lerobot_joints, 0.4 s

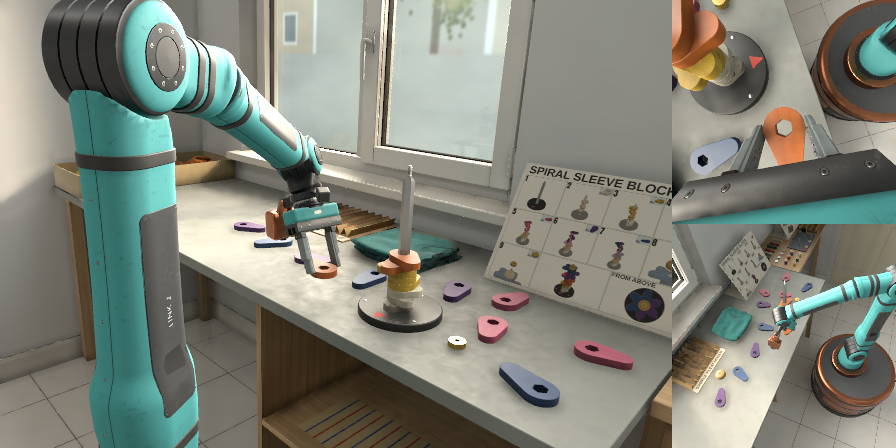R joints -29 -6 121 -20 80 -50, 491 151 83, -3 -41 -91, -100 8 0, 55. Base. Camera -186 -596 467, 66 70 -28, 73 -68 3
{"j1.pos": -29.0, "j2.pos": -6.2, "j3.pos": 120.8, "j4.pos": -20.5, "j5.pos": 79.9, "j6.pos": -50.1, "grip.pos": 50, "forward.pos": 0.0, "left.pos": 0.0, "turn_left.pos": 0.0}

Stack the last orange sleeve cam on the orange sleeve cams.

{"j1.pos": -18.8, "j2.pos": -3.6, "j3.pos": 105.7, "j4.pos": -8.1, "j5.pos": 99.1, "j6.pos": -21.3, "grip.pos": 44, "forward.pos": 0.1, "left.pos": 0.0, "turn_left.pos": 0.0}
